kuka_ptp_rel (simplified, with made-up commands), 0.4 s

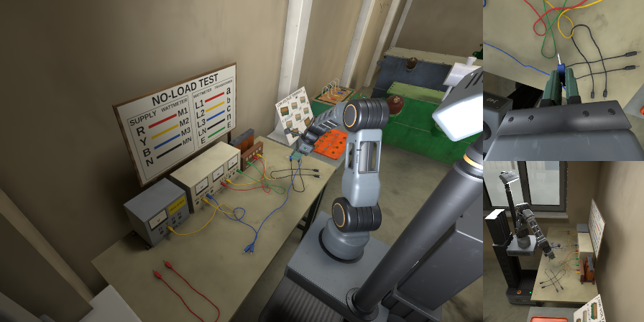R joints 48 19 112 29 48 -96, 398 -271 190, 32 18 -93, 48 -88 -1, 11. Torso joints 509. Base. Camera 67 616 872, 47 -63 -62, -79 -61 2

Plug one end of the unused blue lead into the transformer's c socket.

PTP_REL {A1 4.34, A2 9.21, A3 -16.18, A4 -3.43, A5 0.99, A6 18.11}
GRIP(0.0)
